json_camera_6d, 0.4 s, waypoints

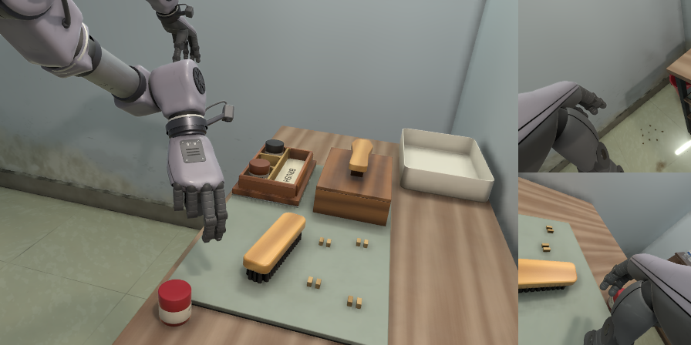R -87 78 714, -6 90 43, 38 42 -83, 62, tips 15 8 125, 24 85 126, 5 86 126, -11 40 66, -27 38 59. L -214 -322 1277, -7 90 42, -35 37 -86, 96, tips 15 12 123, 26 -105 124, 5 -106 125, -16 -106 122, -40 -102 103. Base. Camera 479, 7 -90 -42
{"right": {"position": [-0.087, 0.078, 0.714], "rotation": [0.923, -0.108, 0.368, 0.378, 0.418, -0.826], "gripper": 0.062, "thumb": [0.015, 0.008, 0.125], "index": [0.024, 0.085, 0.126], "middle": [0.005, 0.086, 0.126], "ring": [-0.011, 0.040, 0.066], "little": [-0.027, 0.038, 0.059]}, "left": {"position": [-0.214, -0.322, 1.277], "rotation": [0.935, 0.204, -0.291, -0.349, 0.373, -0.859], "gripper": 0.096, "thumb": [0.015, 0.012, 0.123], "index": [0.026, -0.105, 0.124], "middle": [0.005, -0.106, 0.125], "ring": [-0.016, -0.106, 0.122], "little": [-0.040, -0.102, 0.103]}, "base": [0.000, 0.000, 0.000]}

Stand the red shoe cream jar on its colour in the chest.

{"right": {"position": [-0.118, 0.140, 0.628], "rotation": [0.965, -0.050, 0.258, 0.254, 0.419, -0.872], "gripper": 0.062, "thumb": [0.015, 0.009, 0.125], "index": [0.024, 0.086, 0.126], "middle": [0.005, 0.086, 0.126], "ring": [-0.011, 0.040, 0.066], "little": [-0.027, 0.038, 0.059]}, "left": {"position": [-0.213, -0.322, 1.277], "rotation": [0.935, 0.205, -0.291, -0.350, 0.374, -0.859], "gripper": 0.096, "thumb": [0.015, 0.012, 0.123], "index": [0.026, -0.105, 0.124], "middle": [0.005, -0.106, 0.125], "ring": [-0.016, -0.106, 0.122], "little": [-0.040, -0.102, 0.103]}, "base": [0.000, 0.000, 0.000]}
